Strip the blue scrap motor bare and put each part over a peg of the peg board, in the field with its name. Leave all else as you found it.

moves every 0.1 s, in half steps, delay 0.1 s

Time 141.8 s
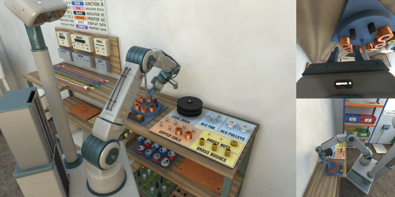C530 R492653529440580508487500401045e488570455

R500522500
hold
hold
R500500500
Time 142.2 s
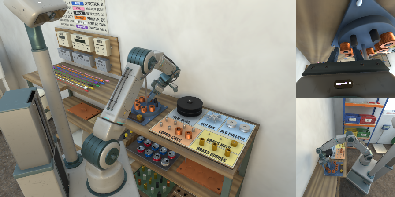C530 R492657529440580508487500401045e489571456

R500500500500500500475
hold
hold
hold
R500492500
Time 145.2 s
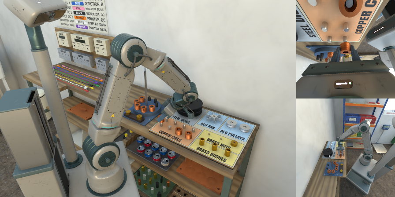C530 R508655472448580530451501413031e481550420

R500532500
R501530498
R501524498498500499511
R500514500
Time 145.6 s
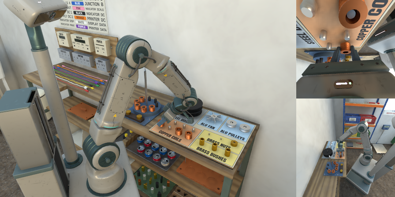C530 R508661472448580530450500413032e485552423

R498504499500500500500
R500500500
hold
hold
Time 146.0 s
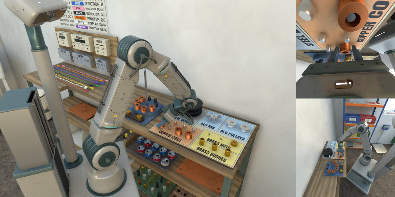C530 R508662472448580530450500413042e486552423

R500486500
R500470500
R497448505498500499500
R494436517497498496503
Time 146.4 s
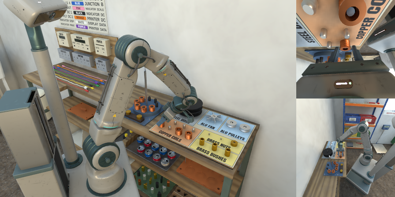C530 R508658472448580530450500413042e484551422

R483446543495494488500
R472464571491490482500
R465474590488488479500
R464480596489488477500e472502535
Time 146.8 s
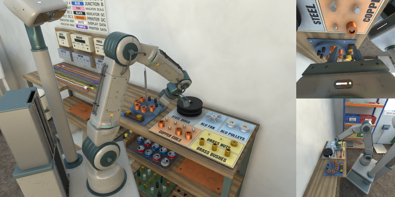C530 R504647483455586523455500411045e476548421

R467490589489490477500
R471504577492492480500
R483518547495494488500
R494524521498498495500
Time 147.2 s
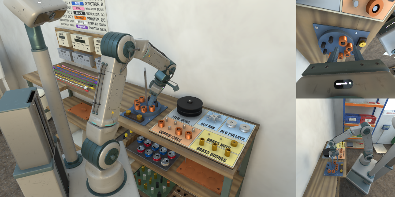C530 R497646501467593514462500408045e472550429

R499516506
hold
hold
R501500498
hold
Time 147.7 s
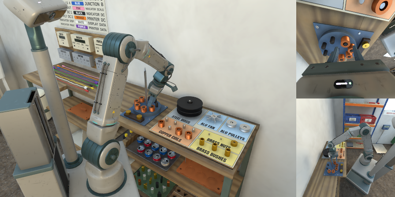C530 R496649502468594513462500408045e472551432

hold
R500508500
R500518500501500498500
R501530498
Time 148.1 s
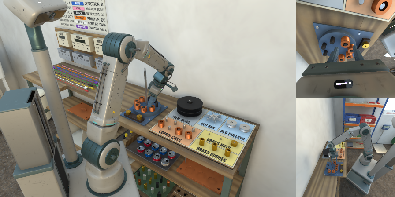C530 R497650502468594513462500408045e473551432

R499536497
R500532500
R500522500
R500510500
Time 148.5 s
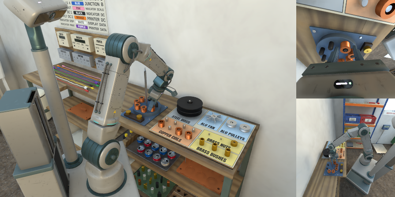C530 R497657502469594513462500408045e474552434

hold
R500500500
R500500500500500500475
hold
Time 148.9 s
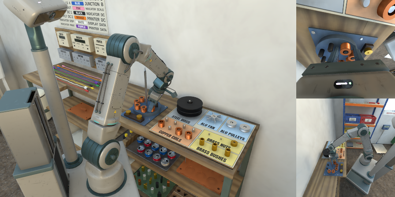C530 R497658502469594513462501408045e475552434

hold
hold
R500494500
R501484498
R501464498
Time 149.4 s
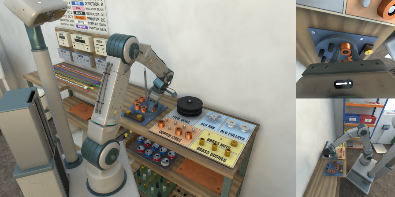C530 R497657502469594513462500408032e475552434

R501440498
R505434489500502500500
R517450470500508500500
R530472448501514503500
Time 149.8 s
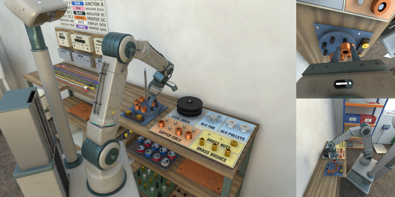C530 R497647501469594514461501408032e472550430

R542492429501520503500
R548502417500524500500
R551506414498526499500
R552508412498526499500
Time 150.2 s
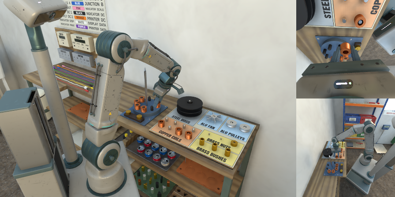C530 R505644487471594518449501414032e469547421

R552510412500526500500
R545518422500524500500
R535532439498518499500
R521540461497510501500
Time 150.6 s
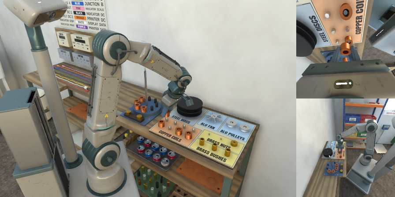C530 R516647469475594524433501425032e469545414

R512534481500506500500
R504522493500502500500
hold
R500502500
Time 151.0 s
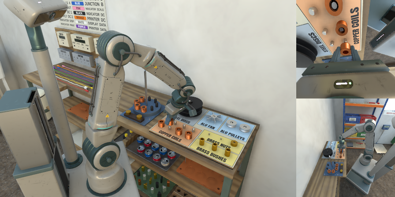C530 R519654464476594524429500429032e472546415

hold
hold
R499508502
R499518502
R500528500
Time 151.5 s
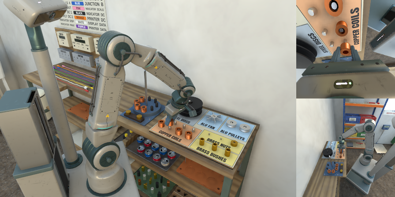C530 R519655464476594524430500429032e472546416

R501532498
R501528498e512506517
R500522500500500500510
R497512501
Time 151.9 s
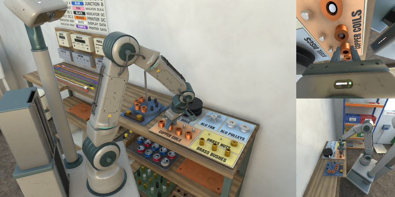C530 R519661464475594524430500429032e476548418

R500504500
hold
hold
hold
R500488500
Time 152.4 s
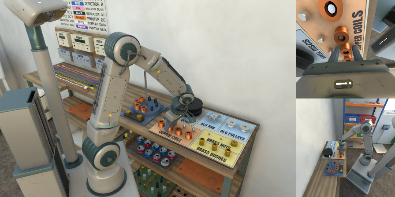C530 R519663464475594524430500429042e476548419

R500474500
R497454501
R492442507500502500503
R478448527500508500500
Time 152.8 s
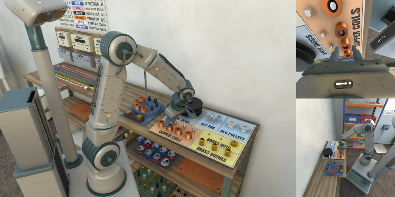C530 R518656464476594524429500429042e473547417

R459466547500514500500
R444478564500520500500
R436482571500522500500
R432484575500522500500
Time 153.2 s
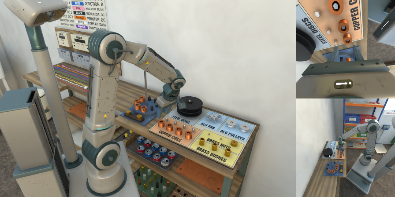C530 R509648475479594527422500438045e466545414

R433486576500524500500
R433484576500524500500
R434486575500522500500
R440500567500520500500
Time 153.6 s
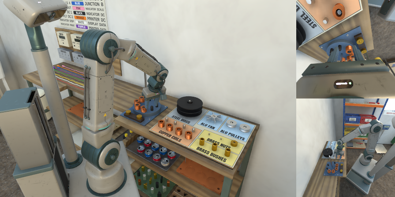C530 R494645491484594530412500452045e460544414

R451514554502518501500
R471522532502510501500
R489522513500504500500
R499516502
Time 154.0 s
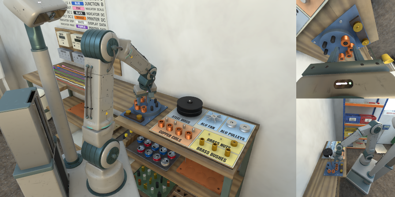C530 R486648501487594531408500461045e460544417

hold
hold
R500498500
R500500500
R498506499
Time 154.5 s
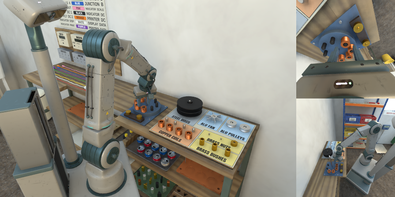C530 R486650501487594531408500461045e460545418

R498516499502500501500
R500528500
R500534500
R500530500
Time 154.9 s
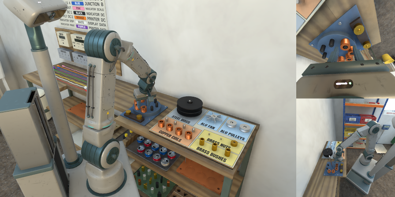C530 R486654501486594532408500461045e461545420

R500522500501500498500
R501512498
hold
hold
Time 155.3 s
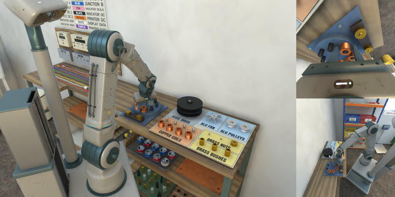C530 R486658501487594532408501461045e463546422

R500500500500500500475
hold
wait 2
R500498500
R500486500
